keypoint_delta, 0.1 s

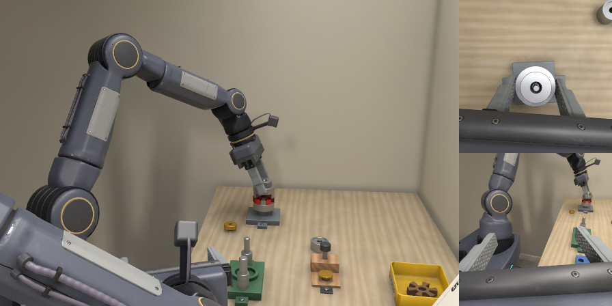R -83 356 670, -22 12 97, 97 -2 23, 110. L 86 469 1283, 40 91 -10, -24 0 -97, 53. Base. Camera 560, 0 29 96, 100 0 0

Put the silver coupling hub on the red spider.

R500500500500500500500500500 L500506500502500511498500491
